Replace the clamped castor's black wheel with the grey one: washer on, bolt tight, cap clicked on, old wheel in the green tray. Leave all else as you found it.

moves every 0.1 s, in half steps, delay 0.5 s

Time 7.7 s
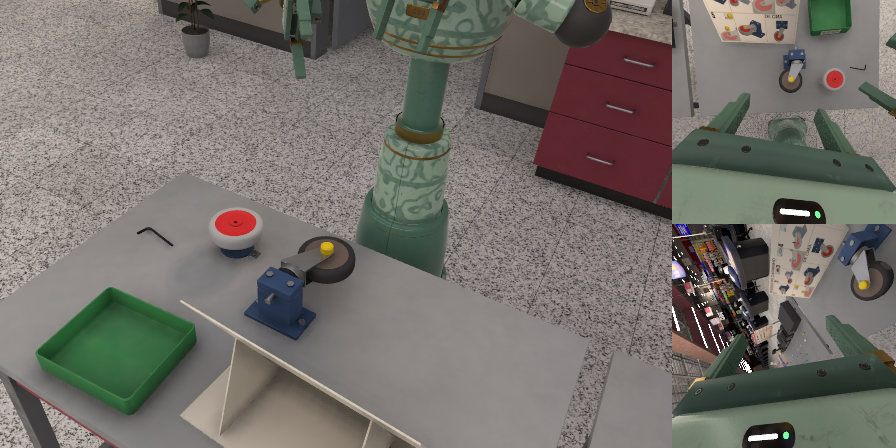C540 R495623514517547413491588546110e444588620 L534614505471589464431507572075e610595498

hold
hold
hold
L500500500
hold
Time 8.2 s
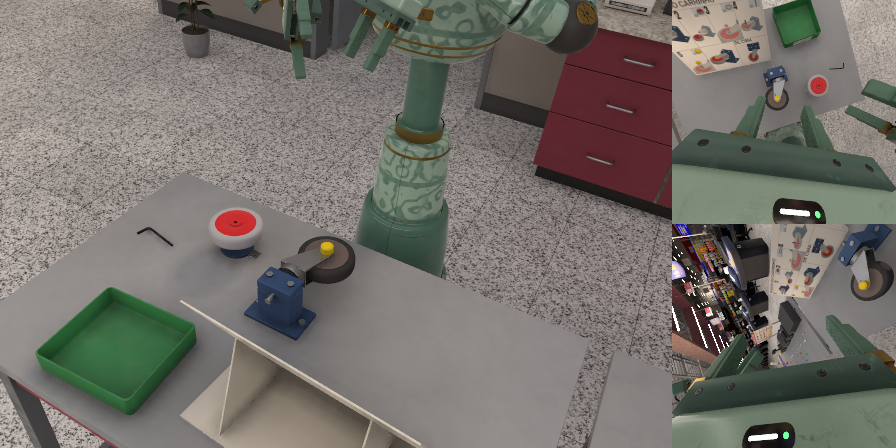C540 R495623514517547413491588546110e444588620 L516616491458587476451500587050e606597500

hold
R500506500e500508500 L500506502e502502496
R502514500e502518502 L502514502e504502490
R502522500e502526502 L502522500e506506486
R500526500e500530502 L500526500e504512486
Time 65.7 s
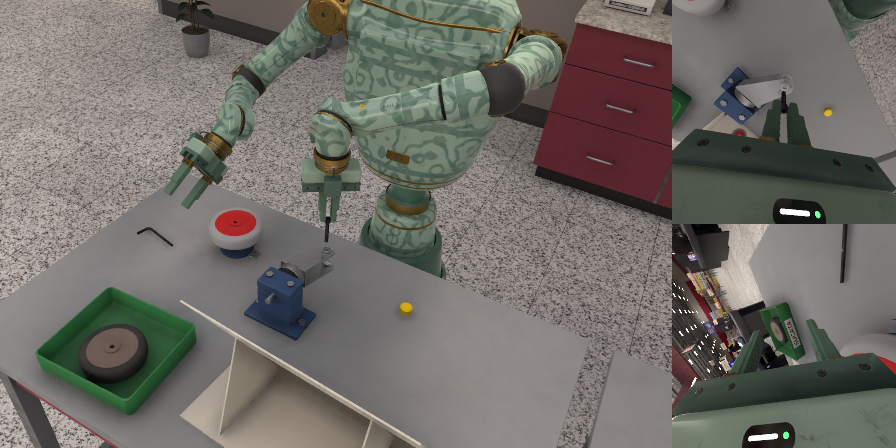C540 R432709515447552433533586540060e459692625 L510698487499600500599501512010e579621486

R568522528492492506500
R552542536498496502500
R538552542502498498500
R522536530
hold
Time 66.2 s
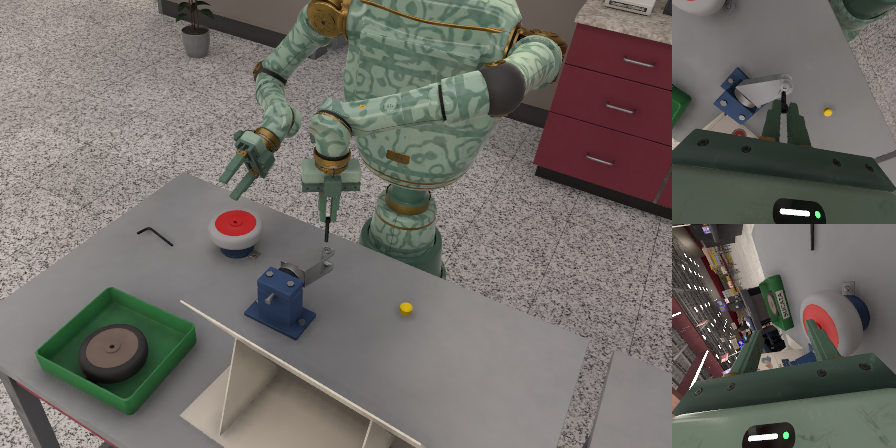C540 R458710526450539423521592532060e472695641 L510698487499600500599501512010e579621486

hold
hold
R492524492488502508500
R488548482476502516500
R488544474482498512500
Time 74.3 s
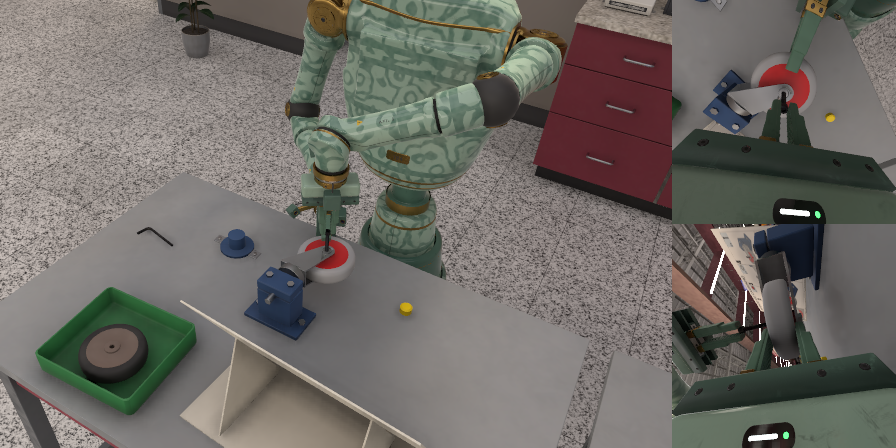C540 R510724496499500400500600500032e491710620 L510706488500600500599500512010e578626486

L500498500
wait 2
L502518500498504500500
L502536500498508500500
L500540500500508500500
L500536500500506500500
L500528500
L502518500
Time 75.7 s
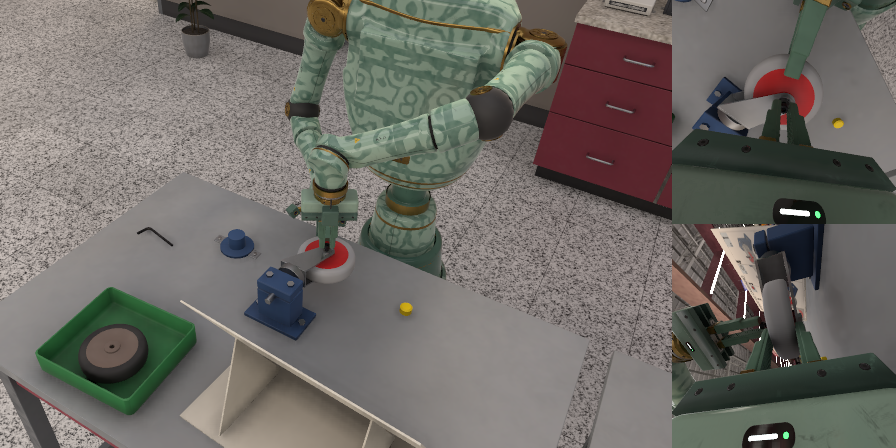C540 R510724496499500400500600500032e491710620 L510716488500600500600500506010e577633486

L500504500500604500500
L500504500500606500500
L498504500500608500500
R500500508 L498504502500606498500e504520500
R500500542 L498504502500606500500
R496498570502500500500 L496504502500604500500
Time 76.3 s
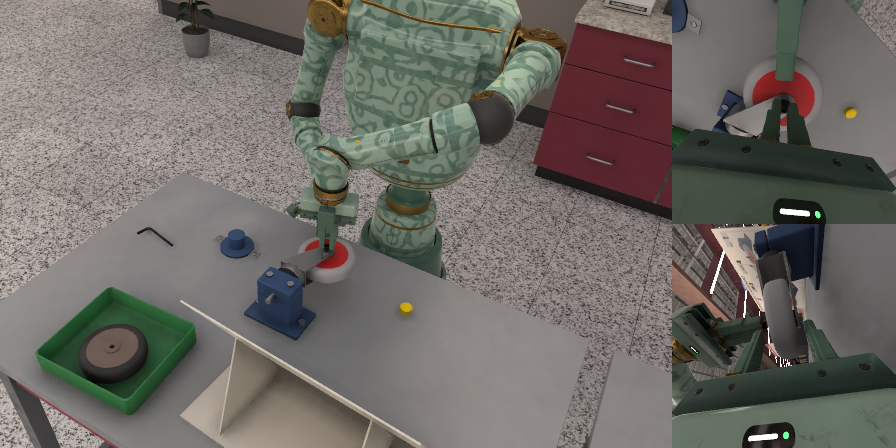C540 R510724496499500400500600500060e492710620 L510716488500600500594500466010e579637485

R484492556508502498500 L496504504500582500500
R472484524514504496500 L496504504500560500500
R466476508514504494500 L496504504500550500500
R466476508514502494500 L496504504500548500500
R456474510520504492500 L496504506500560500500
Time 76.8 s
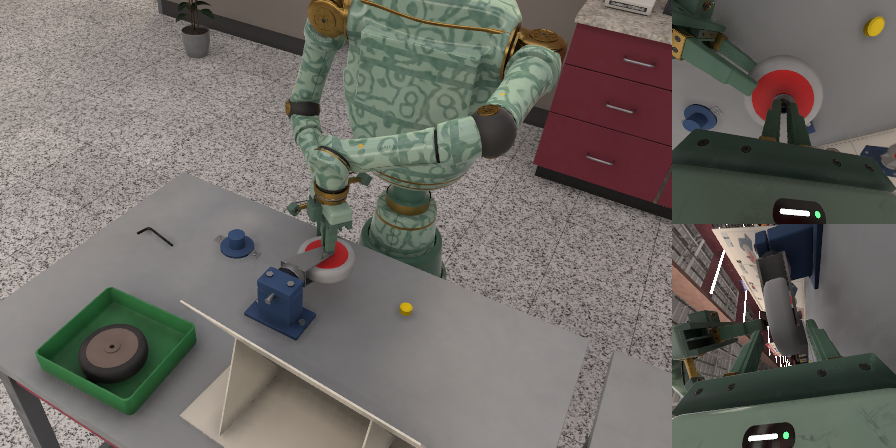C540 R510724502499500400500600500060e490708628 L511717487500600500523500403010e581643485

R440466514530506488500 L496504506502580500500
R430460516536508488500 L496502506502596500500
R426460519538510488500 L496502506502604500500
R424464517538510486500 L496500508502606500500e502514504
R418470513538510486500 L496498508502606500500
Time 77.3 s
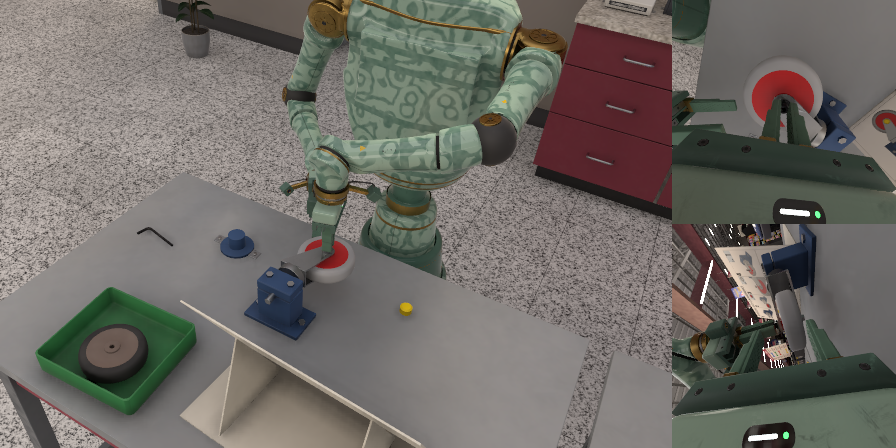C540 R502719509497513401505599513060e480703632 L511717487501600499468499405010e581646485

R412482513536512488494 L498496508502606500500
R414494521536514490500 L498494508502606500500
R414500525538516490495 L498492510502608500500
R414504523538516490500 L500492510502608500500
R410508521536518490495 L500490508502586500500
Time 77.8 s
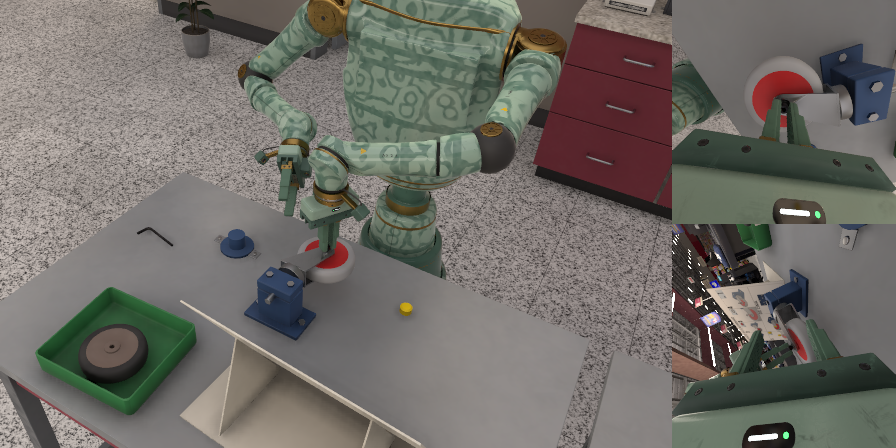C540 R483709513493545411518588543060e452685626 L511717487500600499405500468010e582650486

R412510521536518490500 L500490508502546500500
R414510523536516492496
R412508523536516494500
R412508521536518494495
R414508521536520496500
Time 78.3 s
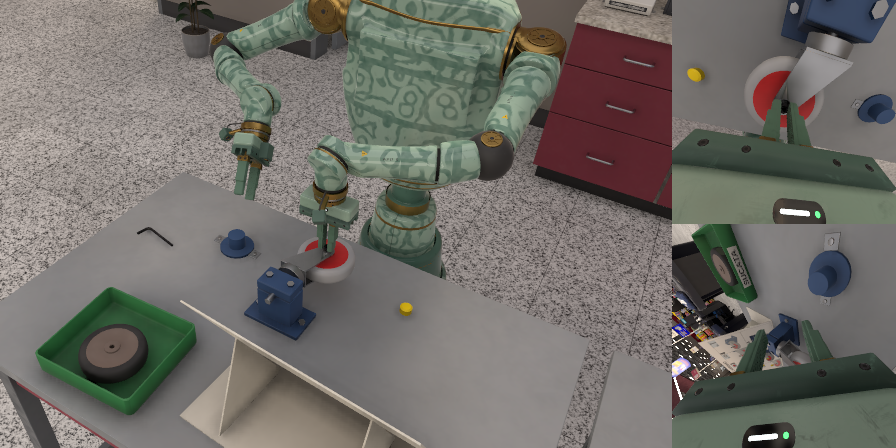C540 R458709518488573433533567567044e440668623 L510717487500600499420500560010e583655486

R418510519536520496495
R424516515536518498500
R434530510532518494500
R446546498522516486500
R456560490516514482500
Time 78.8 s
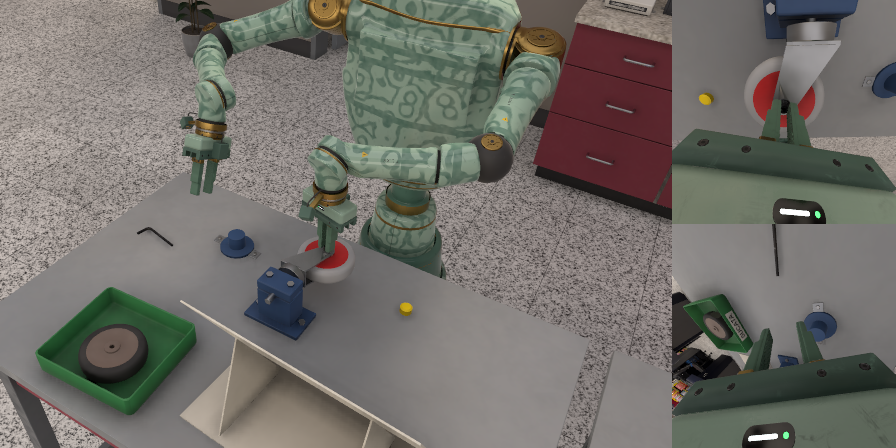C540 R434712523485592464549539578035e436663614 L510717487500600499428500569010e583656487

R466570484516514480500
R478560484512510484500
R492532492
R500508500500502502500
hold
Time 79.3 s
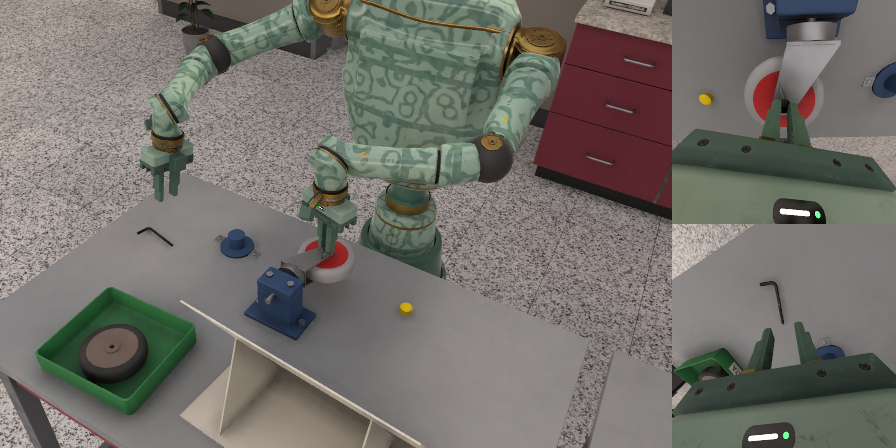C540 R415720525491599493563511577030e438667597 L510717487500600499428500569010e583656486

hold
hold
hold
R504498504
hold
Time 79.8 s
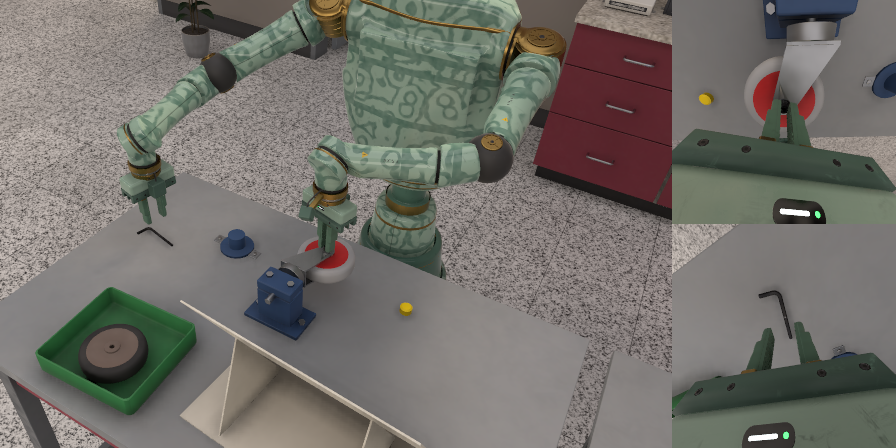C540 R410731522500600500568499573030e442669587 L510717487500600499428500569010e583656487

R502498504
hold
hold
R510530494500498500492 L502490508502500500512
R518560488500496500500
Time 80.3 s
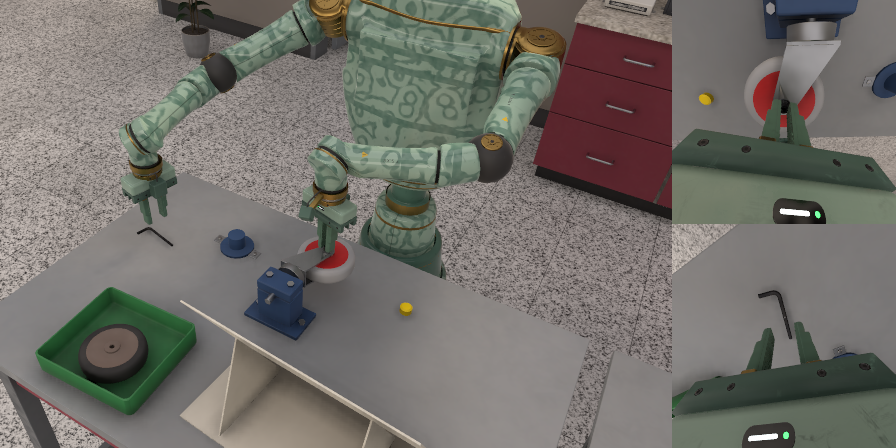C540 R411731522500600500568500573030e442669588 L510717487500600499428500569010e583656487

R516558492
R506540496
R502530500
R502524500 L500498502500492500500
R500514502 L500498502500456500500
L500500500500418500500
L500500500500400500500
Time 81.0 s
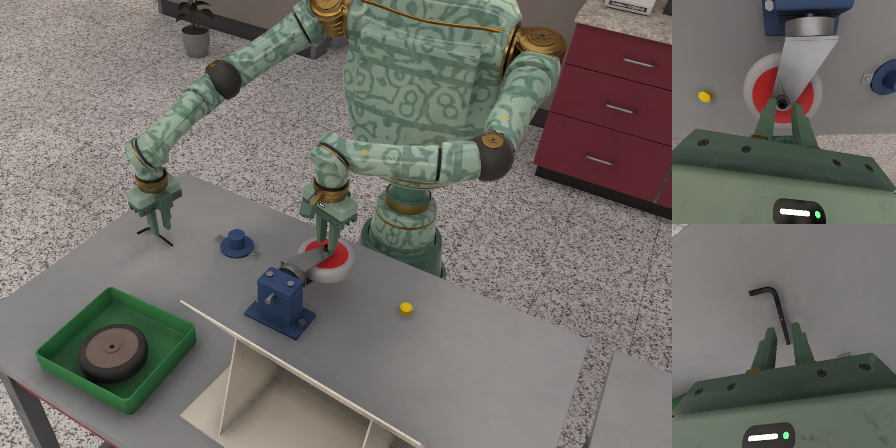C540 R413741520500600500567500574022e445674584 L510716488500600500428500569022e583655486

L500500500500396500500
L500500500500398500500
L500500498500396500500
L502500500500396500500e496476496
L502500500500396500500
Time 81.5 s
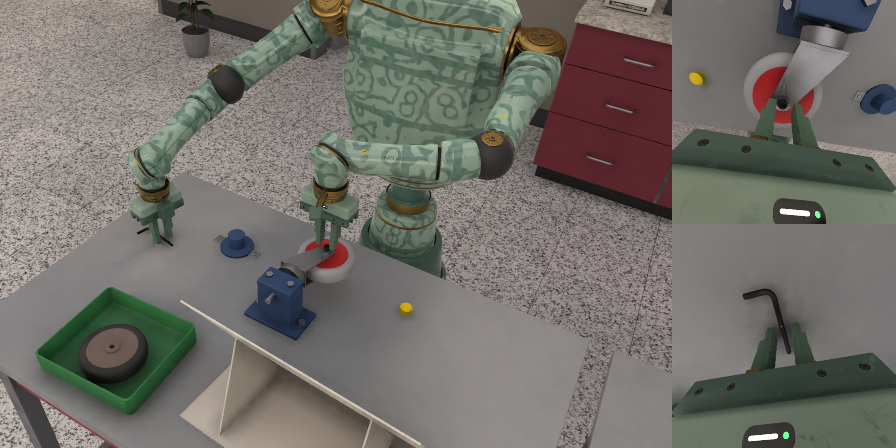C540 R413745520500600500567500574022e446675583 L510716488500600500406500534022e582653486

L500500500500396500500
L500500500500396500500
L500500500500396502500
L500500500500396502500
L500500500502396500500
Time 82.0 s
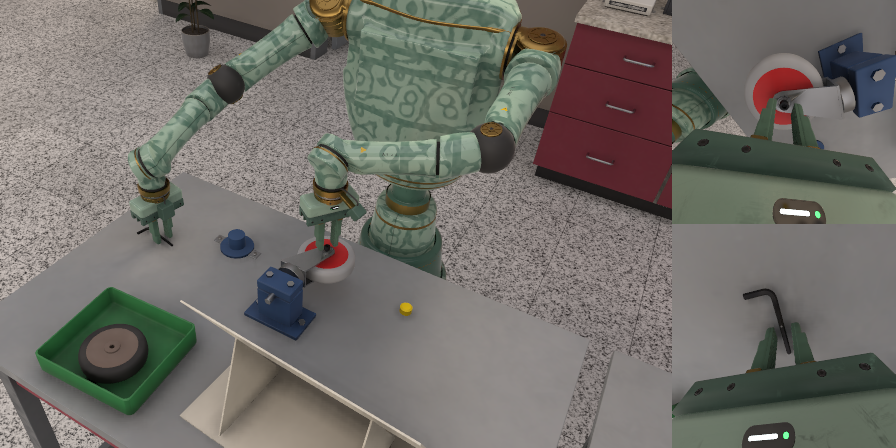C540 R413745520500600500567500574022e446675583 L510716487500600499420500441022e582648485

L500498500502398500500e494474500
L502500500500398500500
L500500500500404500500
L500498500500440500500
L500500500500478500500
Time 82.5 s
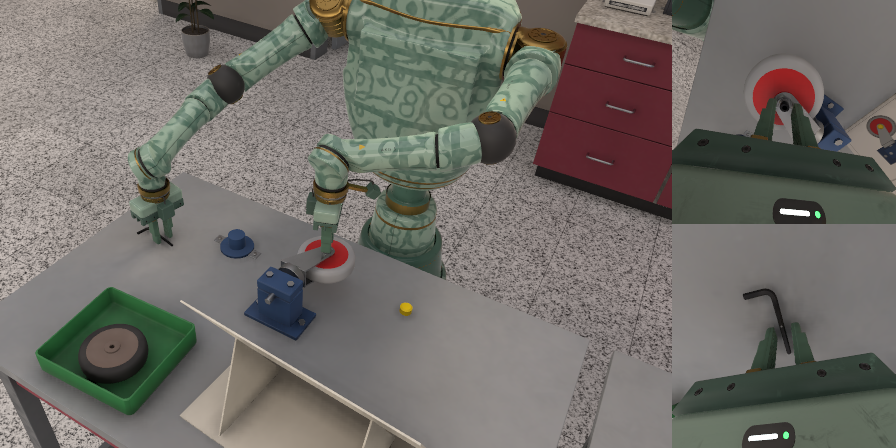C540 R413745520500600500567500574022e446675583 L510716488500600500505500400022e580643485

hold
hold
R502500502 L500498500
R502498502500500500478 L500498500500502500478
hold
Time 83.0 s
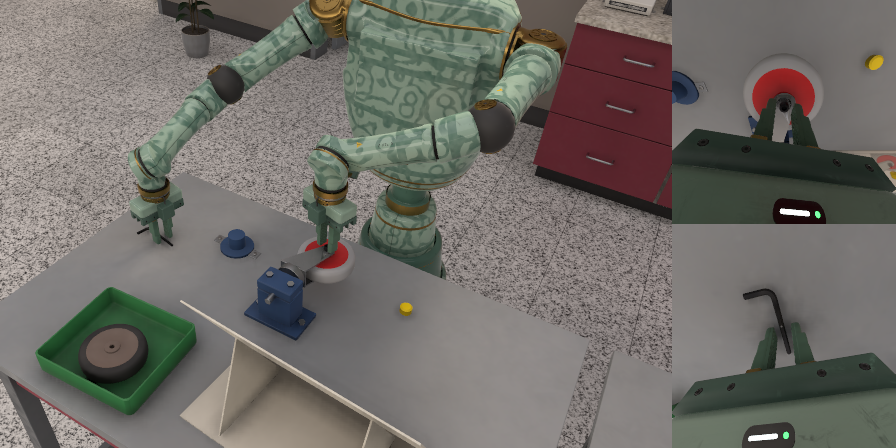C540 R413745520500600500567500574022e446675583 L510716487500600500572500431022e579638485

hold
hold
hold
hold
hold
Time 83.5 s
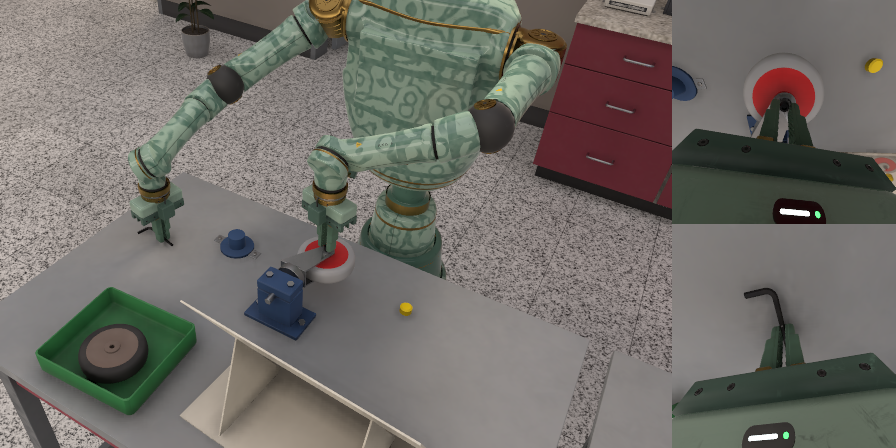C540 R413745520500600500567500574006e446675584 L510716487500600500572500430010e579639485

hold
R498498500
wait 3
R500470500 L500500502500544500500
R502438502500496500500 L500500502500588500500
R514414512500478500500 L500500502500604500500
R528404520502460498500 L500500502500606500500
R538406522502450498500 L500498502500604500500
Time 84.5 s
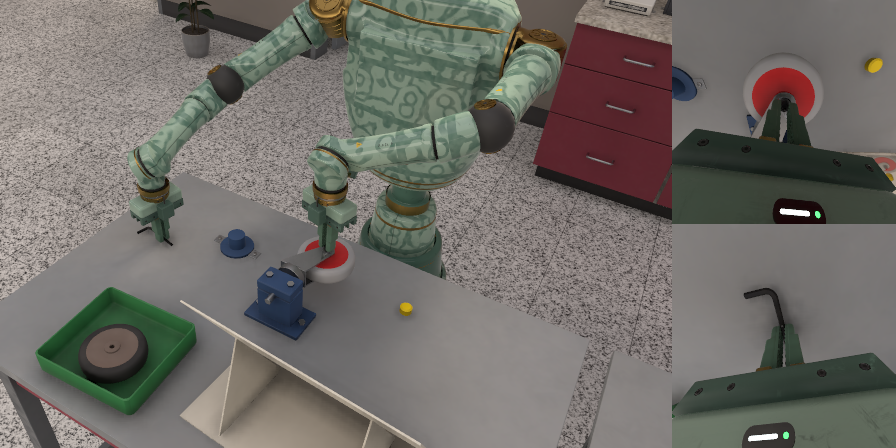C540 R413745520500600500567500574006e446675584 L510716487500600500572500430010e579639485

R544412516500448498500 L500498502500606500500e504516500
R544436508494448498500 L500498502500606500500
R542458498488448500500 L500498502500606500500
R540474492482450502500 L500498502500606500500
R540482488480450504500 L500498502500606500500
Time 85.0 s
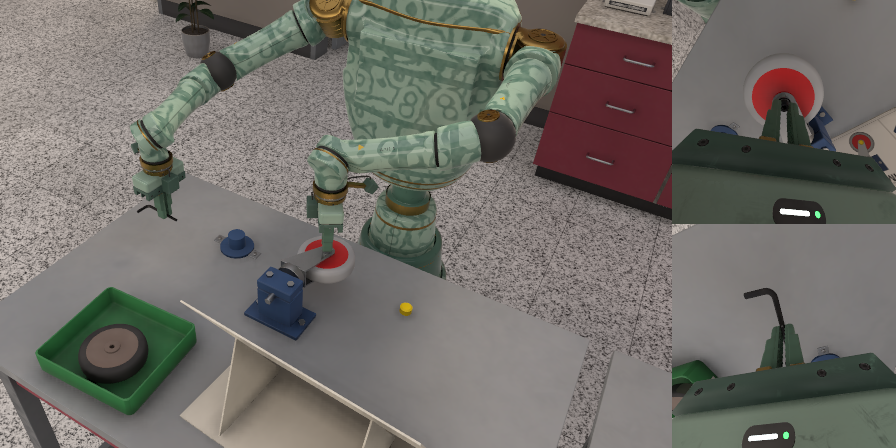C540 R418723523499600500546501589006e439668593 L510717487500600500489500401010e581645485

R540488488478448506500 L500498502500604500500
R542490484478450508500 L500498502500604500500
R544492484478452510500 L500498502500604500500
R546492482478452514500 L500498502500606500500
R546492482478452516500 L498498502500606500500
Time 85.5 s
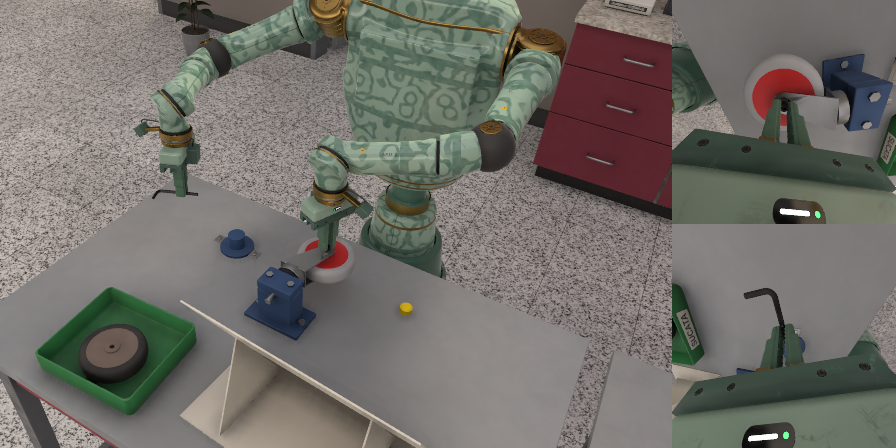C540 R429712523499599487500513599006e437666601 L510717487500600500411500455010e582650485

R546494482478452516500 L498498502500604500500e498510504
R546494482478452518500 L498498502500604500500
R546494482478454520500 L498498502500606500500
R546492482478456522500e514522514 L498498502500602500500
R546492482478456524500 L498498502500592500500
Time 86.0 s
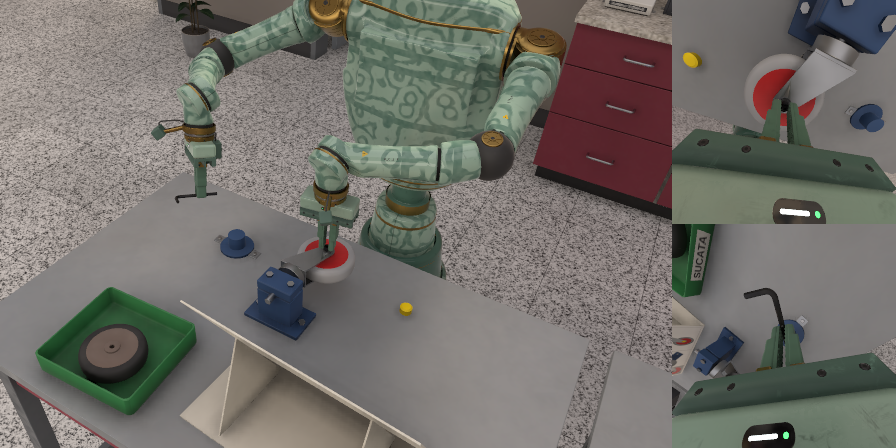C540 R442710518498594467453529584006e439669608 L511717487500600500414500550010e583655486

R544492482478458528500 L498498502500560502500
R546492482478458528500 L498498502500526502500
R546492482478458530500
R546492484478460532500
R546490484480462534500 L498498502500500500500
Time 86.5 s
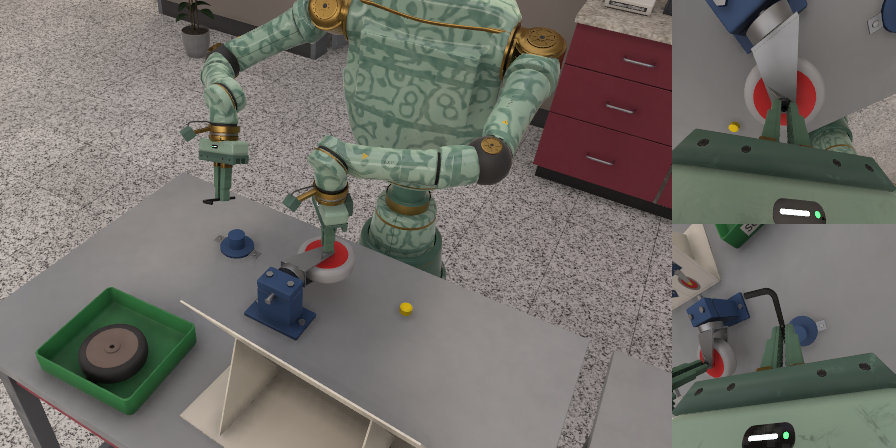C540 R454708512498585448418528549006e442674611 L511717487501600500491500600010e583658488

R546490482480464534500 L498498502500500500520
R544490482478466534500
R544492484478466536500e518524502
R548492484478468540500
R548490484478470542500
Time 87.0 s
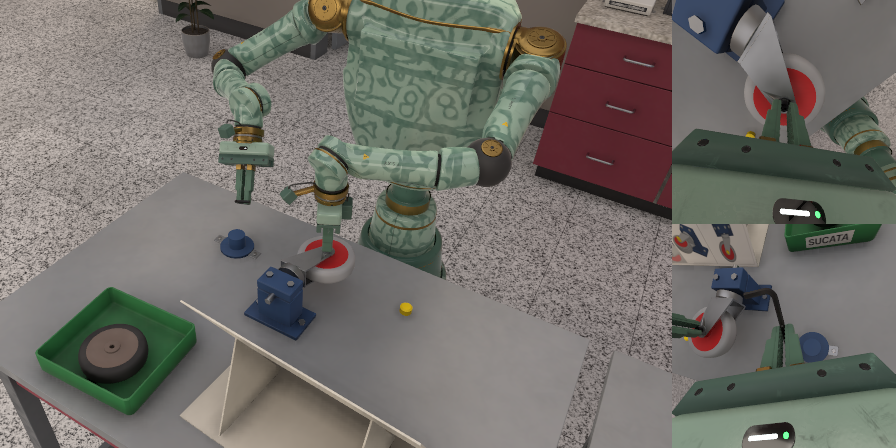C540 R467706508498573431401506510006e445679613 L511717487500600500503500600010e583659488

R546488484480472542500
R546490484480474542500 L500496500
R546490484478474542500e508510486 L500476502
R546490484478476544500e496496480 L506460500498498502504
R544490482480478546500e488486468 L530478494492486512500
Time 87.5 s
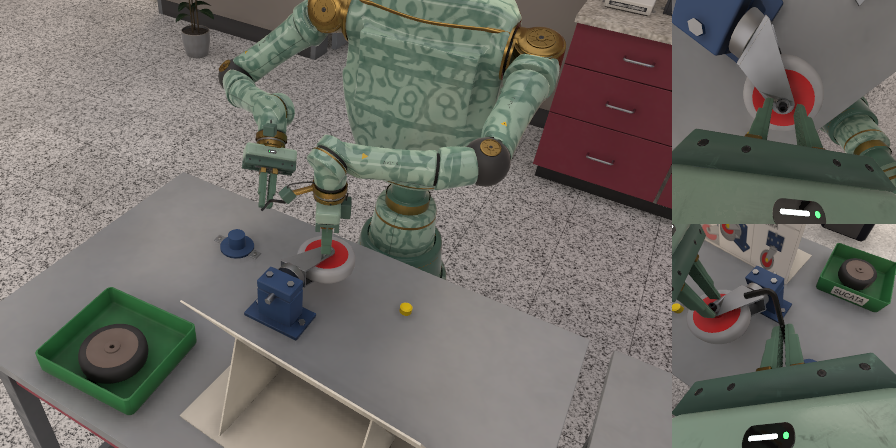C540 R479704503497556417407468482006e449685612 L510717487500600500503500600030e583659488

R540492480480480546500e488486464 L554506490486472524504
R530498478478484548500e492490466 L568522490484466530500
R520502474474486550500e498496472 L570522490486466532504
R508506472472486548500e506506480 L566520490488468534500
R502510470472490550500e512514484 L564518490490470534504
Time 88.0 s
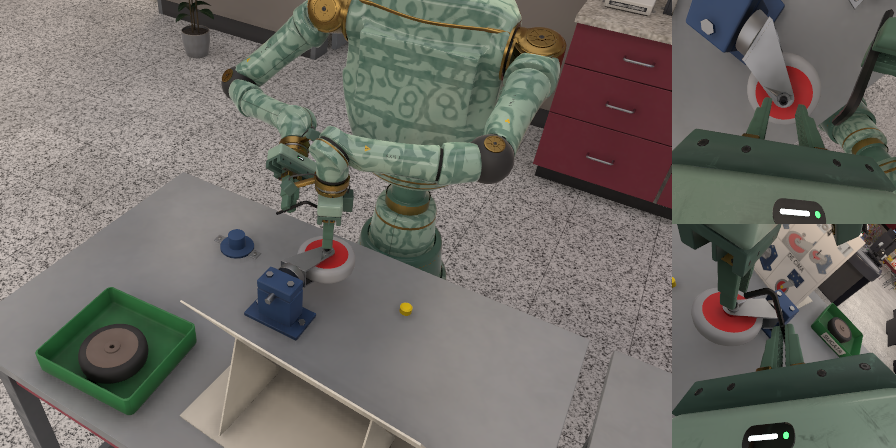C540 R491701498497538408435429473006e450686607 L512711487496600497498503600034e587656485

R500510468472494550500 L566518490492470536500
R500510468472496548500 L568518490492470538504
R500506482482498530500 L568518490494470538500
R500500496494498510500 L562516490496474536500
R500498502 L538510494498484522500
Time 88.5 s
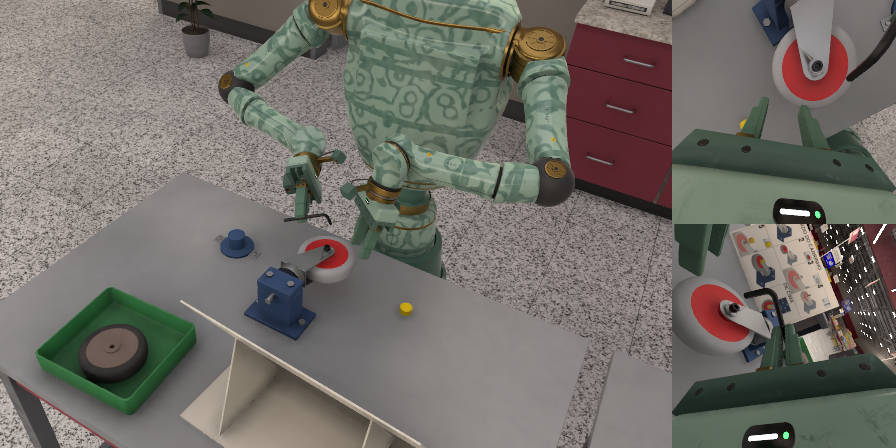C540 R496703491497514401477403487006e451687600 L531717484470593479465510593046e618666482

hold
hold
hold
hold
hold
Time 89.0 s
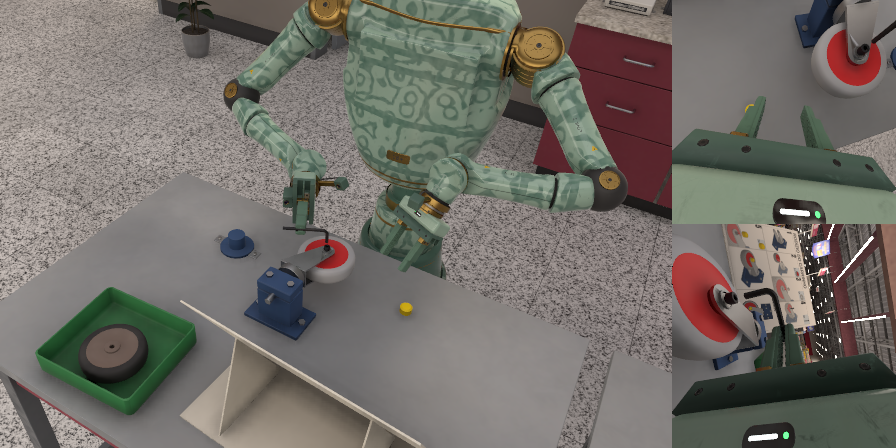C540 R496704486498500400500400500006e453689597 L547721481450579465442500581050e646672491

R500506500
R500512500
R502510502
hold
hold
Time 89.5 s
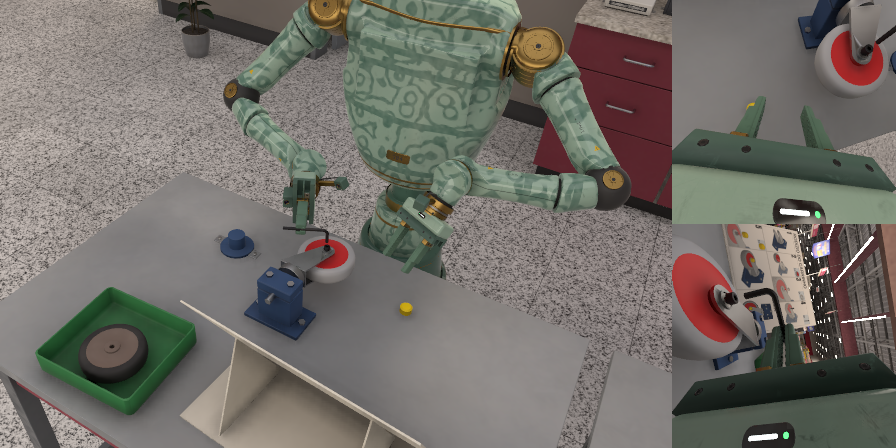C540 R496704486498500400500400500006e453689597 L547721481450579464442500581050e646673491

hold
R500500500
R500502498
R500504500
R500504500
R500506500
R502506500
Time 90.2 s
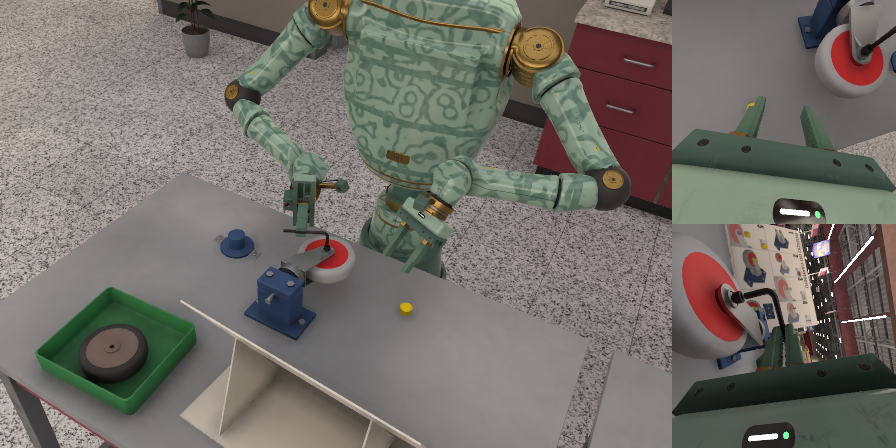C540 R496706486498500400500400500006e454690597 L547721481450579464442500581050e646673491

hold
hold
R502504498502494502500
R502504494502488502500
R500504494502484502500
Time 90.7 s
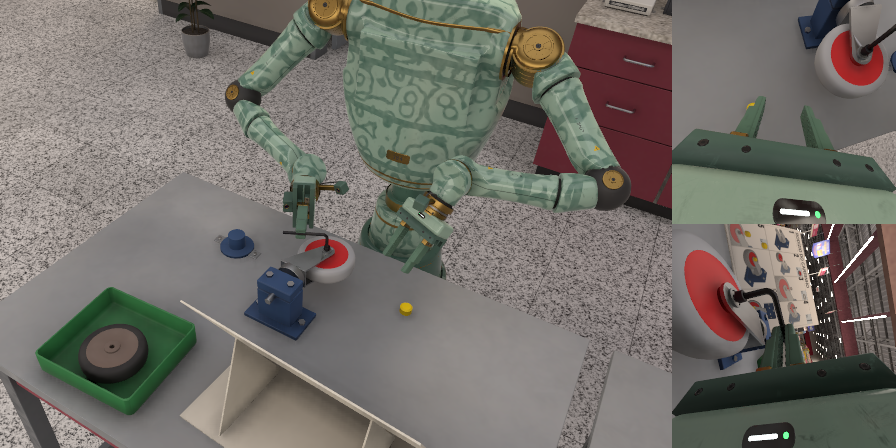C540 R496707486498499400499400501006e455690597 L547721481450579464442500581050e646673491

R500504494502484502500
R500504494502486502500
R500504494500486502500
R500504496
R500504498502498502500
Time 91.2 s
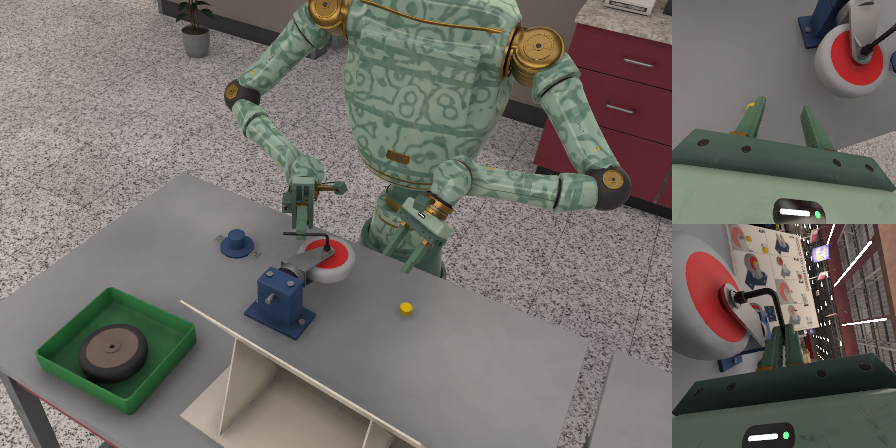C540 R497707485504499400499400501006e453688596 L547721481450579464442500581050e646673491

R500504500
hold
R500502500
R500498500
R500492500
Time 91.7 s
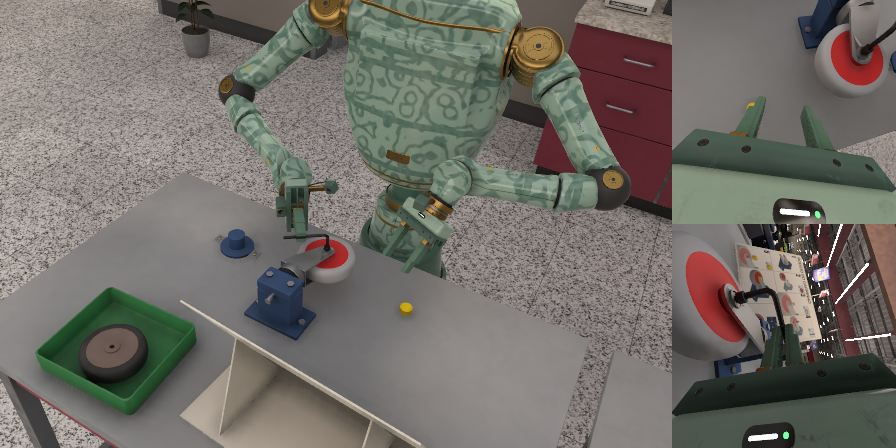C540 R497707484515499401499400501006e451686596 L547721481450579464442500581050e646673491

hold
R500494502
hold
hold
R500502500
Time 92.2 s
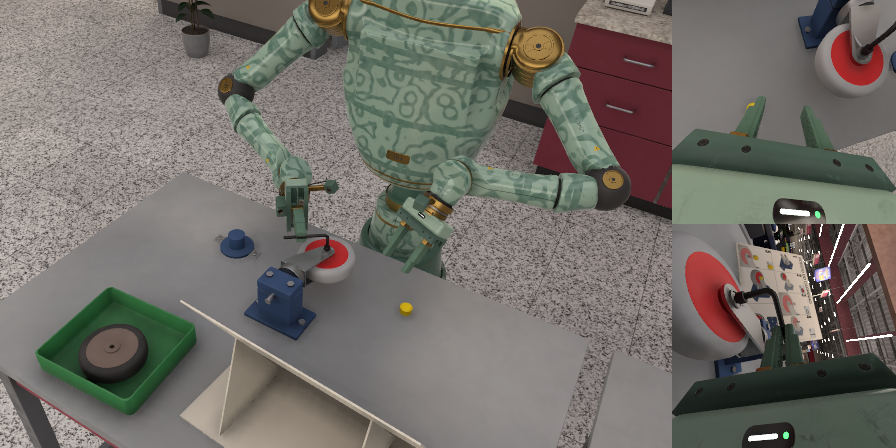C540 R497707484515500401500400500006e450685596 L547721481450579464442500581050e646673491

R500504500
R500504502
R500504502
R500504500
R500506500
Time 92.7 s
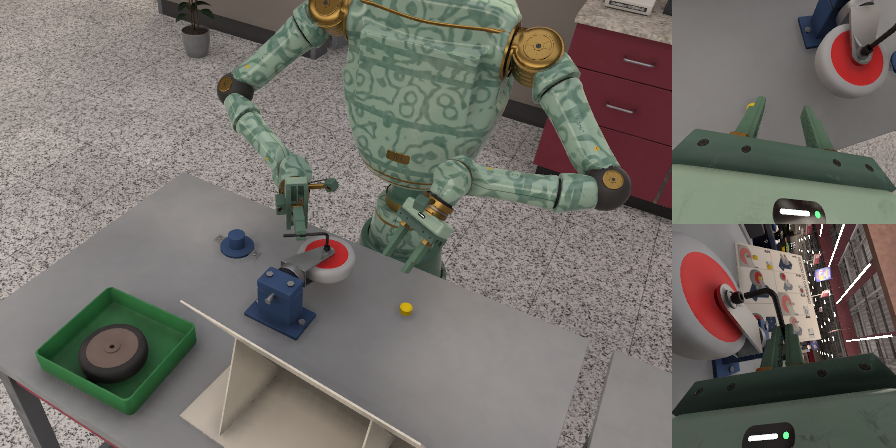C540 R497706484515500401500400500006e450685596 L547721481450579464442500581050e646673491

hold
hold
hold
R502504498500492502500
R502504494500486502500
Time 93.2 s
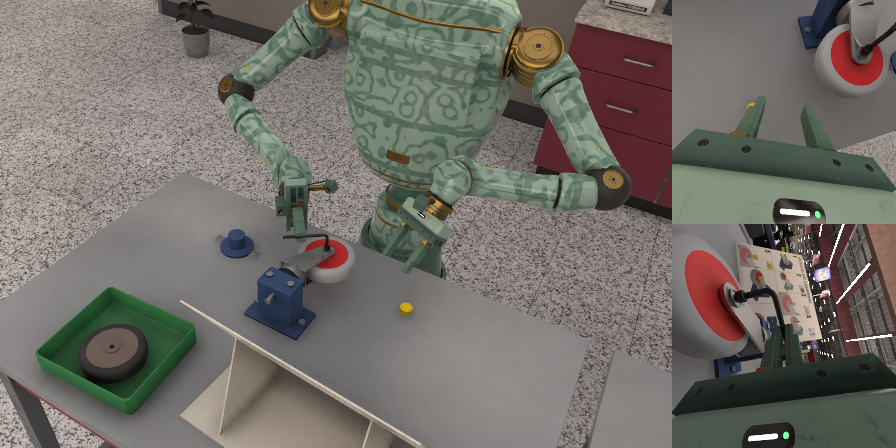C540 R497707484515499401499400501006e450686596 L547721481450579464442500581050e646673491

R502502492502484502500
R502502494502486502500
R504502494500486502500
R502502494500486502500
R502504496
hold
